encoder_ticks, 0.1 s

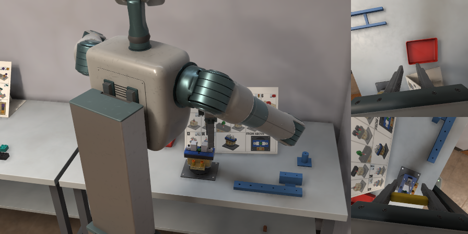R joints 50 19 -75 125 -123 111 148, 399 -28 1024, 1 -1 -100, -80 -60 0, 79. L joints 71 50 -103 123 64 -75 11, 451 238 978, 0 0 -100, 92 39 0, 42. Torso joints 930. Base. Camera -837 -801 2019, 68 52 -52, 59 -81 -4
2613,2266,1198,3473,647,3308,3730,79,2859,2612,875,3448,2775,1200,2176,42,930,0,0,2048

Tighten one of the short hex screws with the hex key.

2612,2266,1198,3471,649,3307,3728,69,2859,2612,875,3448,2775,1200,2176,42,930,0,0,2048
